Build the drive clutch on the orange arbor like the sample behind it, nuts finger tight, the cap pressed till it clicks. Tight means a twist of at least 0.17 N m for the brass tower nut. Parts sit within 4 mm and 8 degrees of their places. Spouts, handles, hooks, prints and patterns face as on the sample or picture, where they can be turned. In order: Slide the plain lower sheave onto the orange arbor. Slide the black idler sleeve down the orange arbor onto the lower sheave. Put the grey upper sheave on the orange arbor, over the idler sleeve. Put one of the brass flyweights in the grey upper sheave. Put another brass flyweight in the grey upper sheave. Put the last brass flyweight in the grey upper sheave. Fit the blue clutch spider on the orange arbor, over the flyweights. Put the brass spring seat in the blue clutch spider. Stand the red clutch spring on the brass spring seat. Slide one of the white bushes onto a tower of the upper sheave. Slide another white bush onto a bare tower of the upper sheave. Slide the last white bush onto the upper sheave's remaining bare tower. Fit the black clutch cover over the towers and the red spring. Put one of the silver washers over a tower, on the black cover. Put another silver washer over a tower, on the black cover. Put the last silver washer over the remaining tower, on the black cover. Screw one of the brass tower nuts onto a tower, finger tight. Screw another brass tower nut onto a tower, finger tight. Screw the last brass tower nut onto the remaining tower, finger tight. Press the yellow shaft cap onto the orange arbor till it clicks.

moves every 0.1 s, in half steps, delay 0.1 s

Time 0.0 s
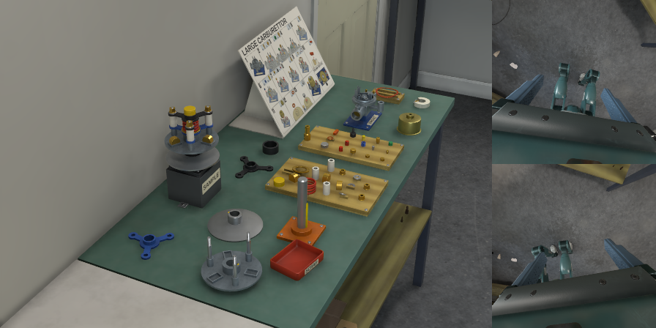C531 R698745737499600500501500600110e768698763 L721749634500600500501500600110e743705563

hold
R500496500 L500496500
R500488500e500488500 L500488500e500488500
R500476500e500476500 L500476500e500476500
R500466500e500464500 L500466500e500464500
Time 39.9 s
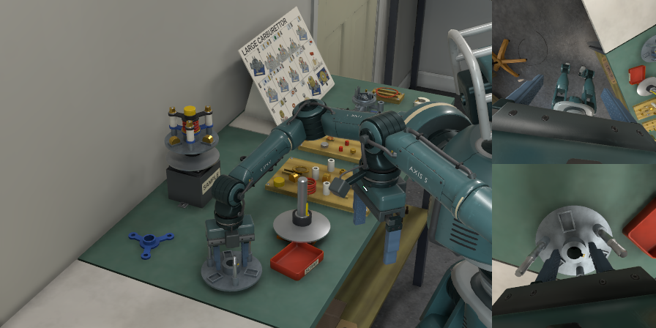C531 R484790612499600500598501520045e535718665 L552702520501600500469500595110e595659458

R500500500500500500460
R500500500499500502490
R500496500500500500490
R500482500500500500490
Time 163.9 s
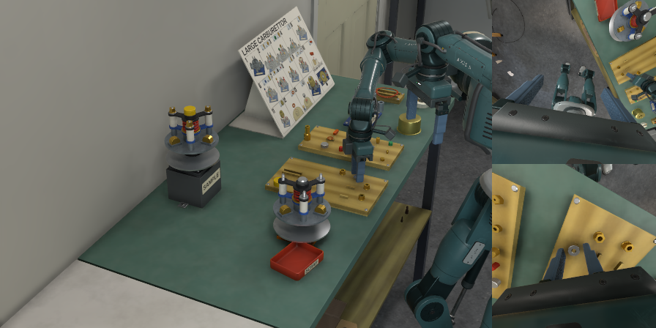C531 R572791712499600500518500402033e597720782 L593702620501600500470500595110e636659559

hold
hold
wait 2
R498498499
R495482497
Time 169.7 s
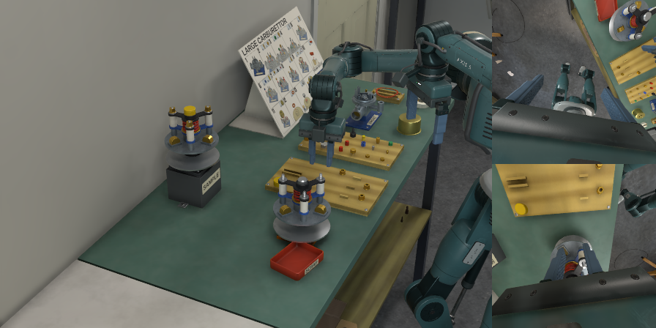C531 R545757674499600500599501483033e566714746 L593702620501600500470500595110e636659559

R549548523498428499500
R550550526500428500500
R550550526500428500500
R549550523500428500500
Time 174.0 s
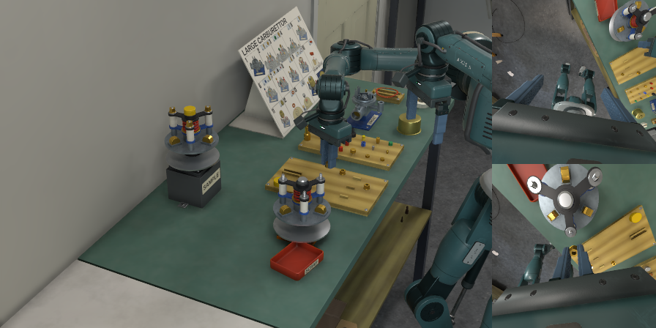C531 R544749663500600500430500571014e562707734 L593702620501600500470500595110e636659559

R486494489499482502500
hold
hold
R500500500
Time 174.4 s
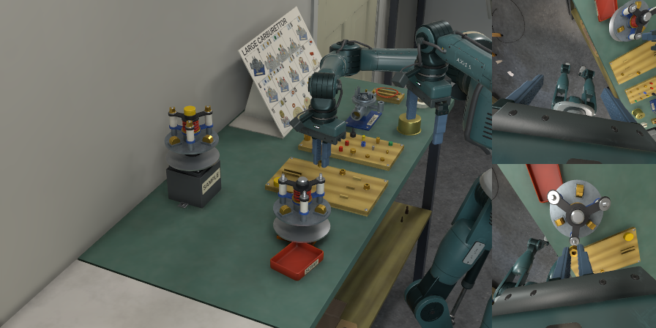C531 R541748661499600499422500563014e562707733 L593702621501600500470500595110e636659559

R500502500
R498514499
R498526499
R498530499
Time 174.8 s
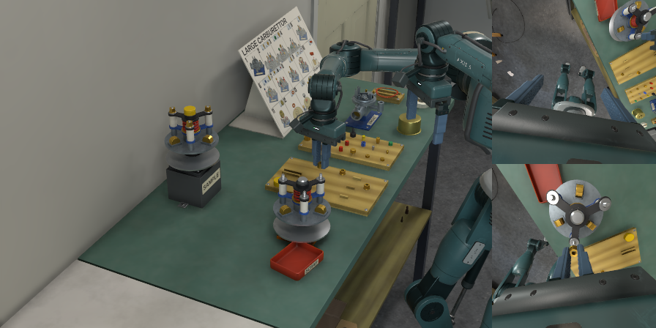C531 R541751661499600499422500563014e562708733 L593702620501600500470500595110e636659559

R500526500
R499520502
R500516500
R500520500
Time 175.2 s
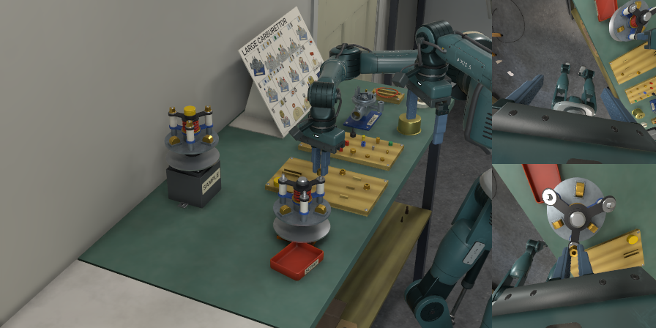C531 R541754660499600499422500563014e562710733 L594702621500600500470500595110e636659559

R500526500
hold
R497526501
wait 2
R497518501
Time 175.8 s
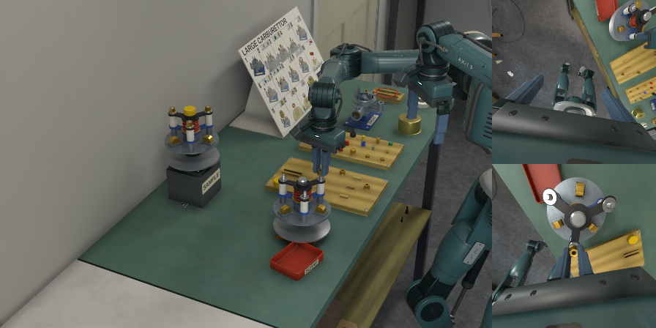C531 R541754660499600499422500563014e562710733 L594702621500600500470500595110e636659559

R497508501
R497498501
R500490500
hold
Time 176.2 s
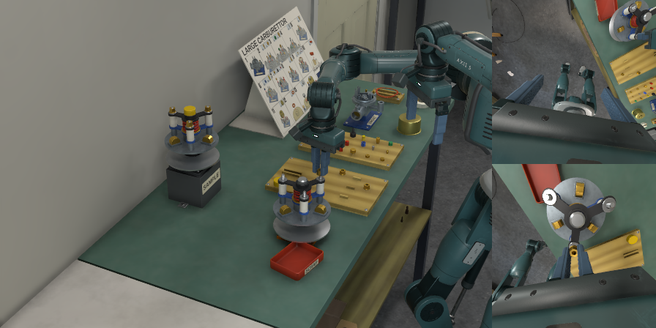C531 R541754661499600499422500563014e562709733 L593702620501600500470500595110e636659559

R500494500
hold
hold
R500506500
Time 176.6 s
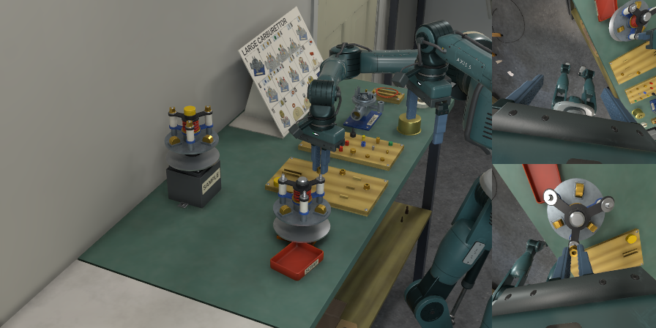C531 R541753661499600499422500563014e562709733 L593702620501600500470500595110e636659559

R500512500
R500514500
R500514500
R500520500
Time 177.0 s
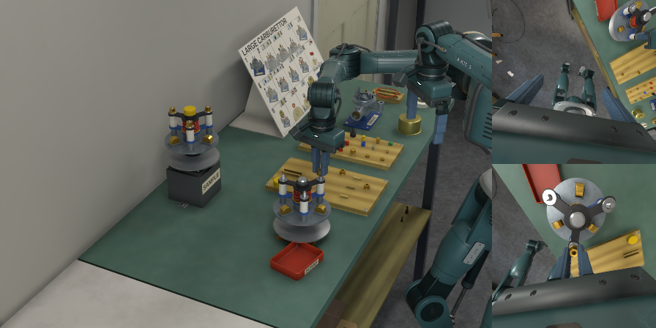C531 R541754660499600499422500563014e562710733 L594702621500600500470500595110e636659559

R500524500
R500526500
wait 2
R499516502
R499508502
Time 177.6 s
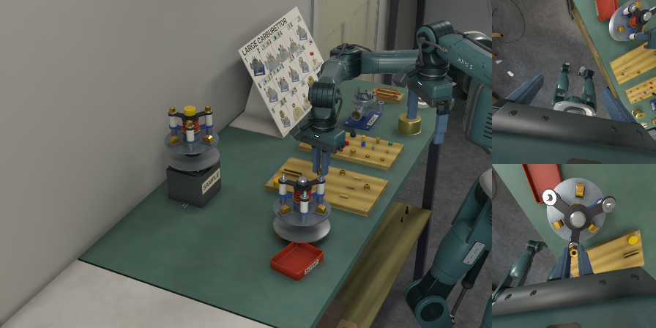C531 R541754660499600499422500563014e562710733 L594702621500600500470500595110e636659559

R499498502
R500490500
R500490500
hold
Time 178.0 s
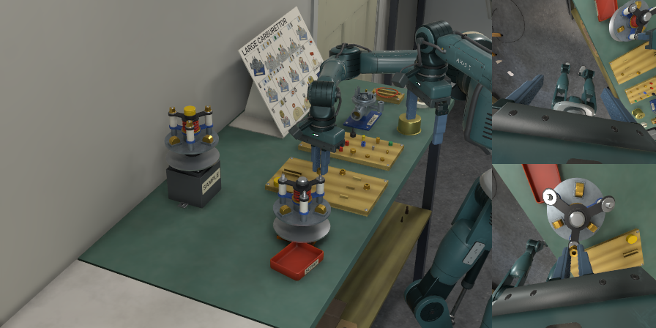C531 R541753661499600499422500563014e562709733 L593702620501600500470500595110e636659559

R500498500
hold
R500500500
R500506500
R498512499
R500514500
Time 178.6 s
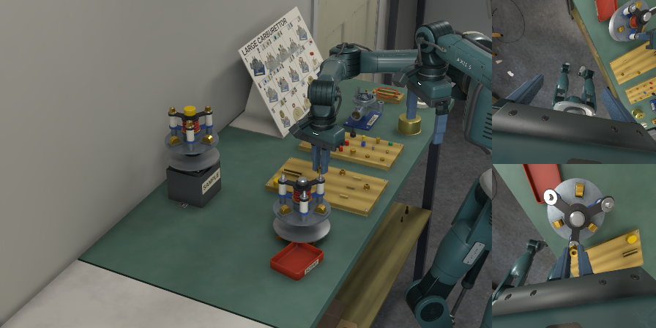C531 R541754661499600499422500563014e562710733 L593702620501600500470500595110e636659559

R500514500
R500518500
R500524500
hold
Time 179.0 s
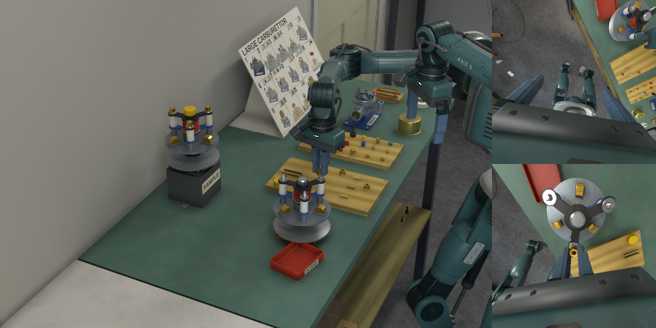C531 R541754660499600499422500563014e562710733 L594702621500600500470500595110e636659559

hold
R497516501
R497506501
R500498500
R500490500
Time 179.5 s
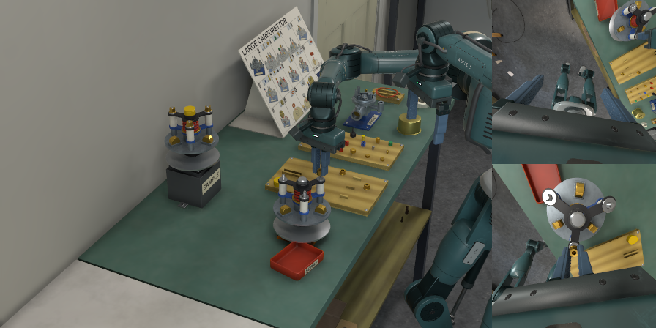C531 R541754660499600499422500563014e562710733 L593702620501600500470500595110e636659559

R500488500
hold
hold
hold
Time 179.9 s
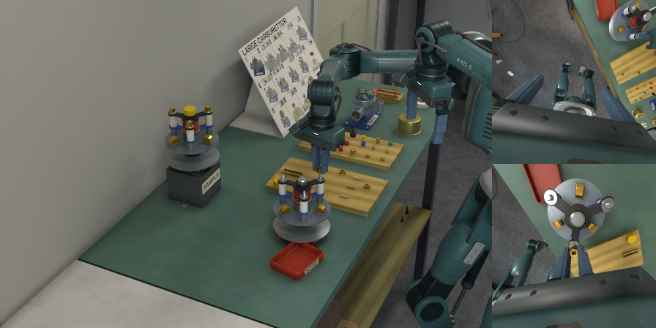C531 R541753660499600499422500563014e562709733 L593702620501600500470500595110e636659559

R500506500
R500512500
R500516500
R500516500
R500520500
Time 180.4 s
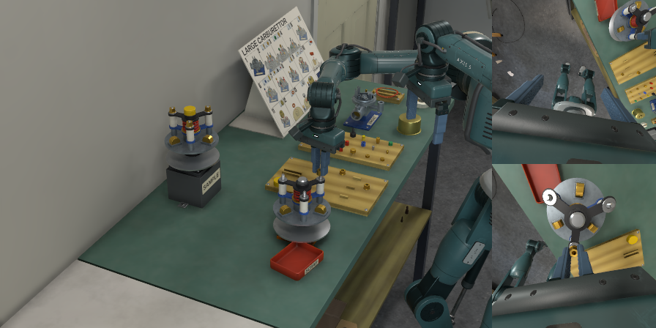C531 R541754660499600499422500563014e562710733 L593702621500600500470500595110e636659559

R499524502
R499526502
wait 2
R499518502
R499508502
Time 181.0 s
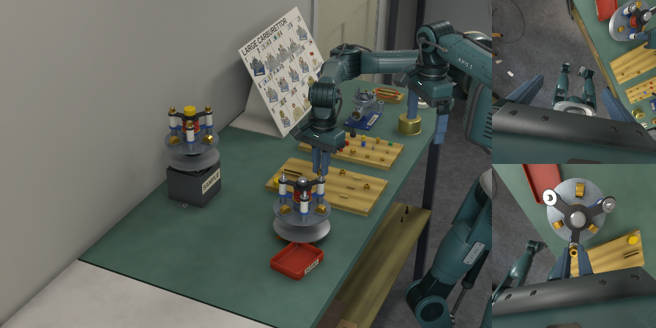C531 R541754660499600499422500563014e562710733 L594702621500600500470500595110e636659559

R499502502
R501498503
R502496504
hold
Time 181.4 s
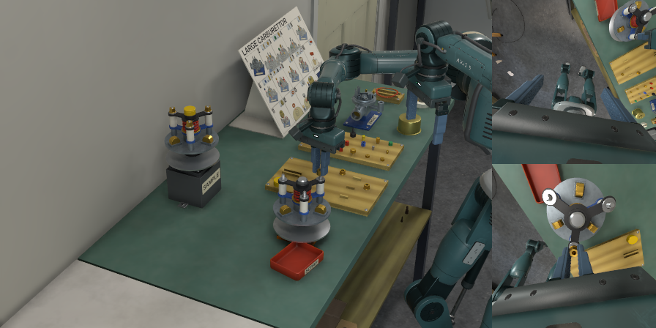C531 R541754661499600499422500563014e562710733 L593702620501600500470500595110e636659559

hold
hold
R499502497
R499506497
R501508498
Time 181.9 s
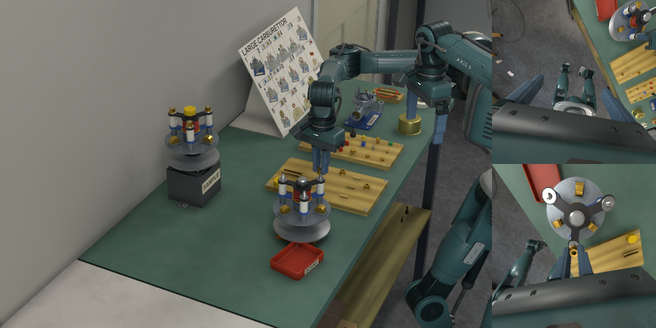C531 R541754661499600499422500563014e562710733 L593702620501600500470500595110e636659559

R500510500
R500514500
R500516500
R500510500
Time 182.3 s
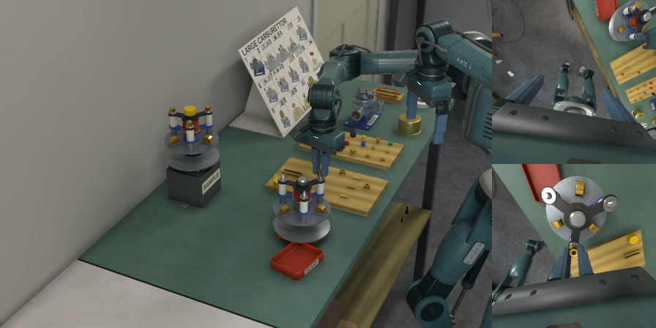C531 R541756661499600499422500563014e562711733 L593702621501600500470500595110e636659559

hold
hold
hold
R498502499501548498500
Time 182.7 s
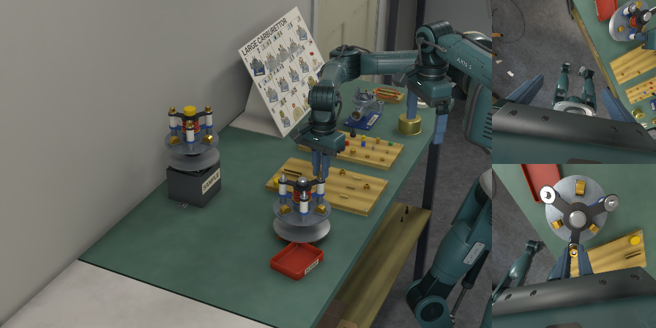C531 R541757661499600499422500563014e563711734 L593702621500600500470500595110e636659559

R498502499501596498500
R497504501503616499500
R497504501503618499500
R497504501502618501500
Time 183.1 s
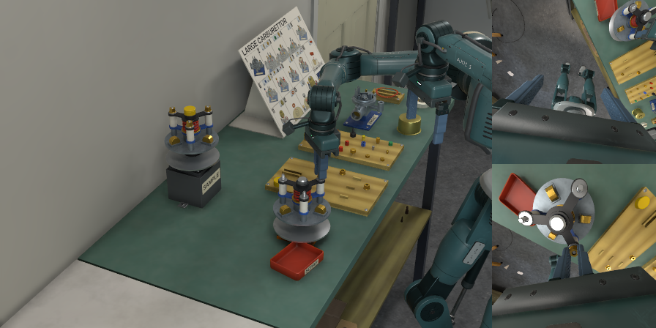C531 R541757661500600499488501599014e563712733 L593702621500600500470500595110e636659559

R497502501502618501500
R497502501500618500500
R497502501502618501500
R500502500502618501500
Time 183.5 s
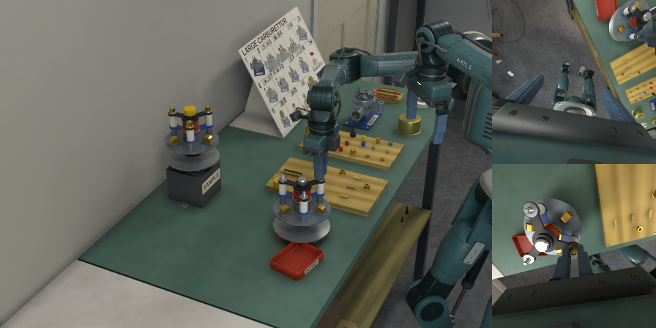C531 R541757661500600499568501574014e563713733 L593702621500600500470500595110e636659559

R500502500502618501500
R497502501502618501500e500498500
R497502501501620498500
R498502499500618500500
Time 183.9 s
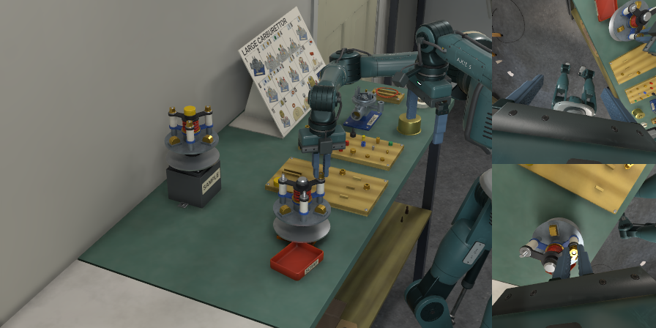C531 R541757661500600499600500496014e563713733 L593702621500600500470500595110e636659559

R498502499502618501500
R498502499503618499500
R498502499502618501500
R498502499502618501500
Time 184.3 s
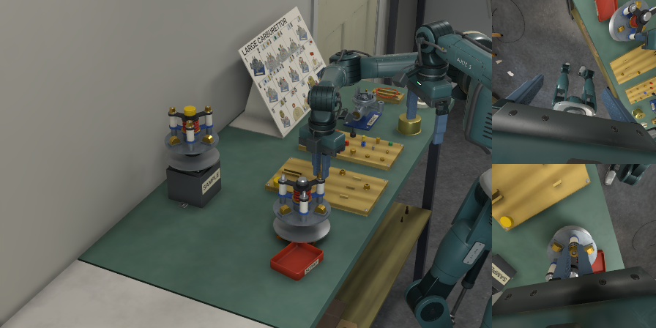C531 R541757661500600499562500421014e563715733 L593702621500600500470500595110e636659559

R498502499502618501500
R498502499502618501500
R497502501502618501500
R496502500503618499500
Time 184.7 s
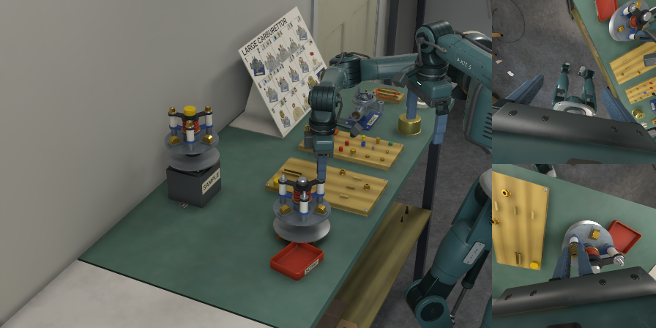C531 R541757661499600499480499402014e563716733 L593702620500600500470500595110e636659559

R497502498503618499500
R498502499502616501500e498490499
R498502499502616501500
R496502500500616500500
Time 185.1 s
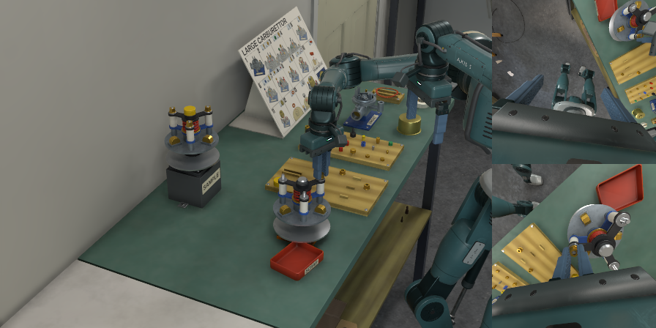C531 R541757661499600499412499452014e563716732 L593702621500600500470500595110e636659559

R496502500500610500500
R497502501502570501500
R498502499502526501500
hold
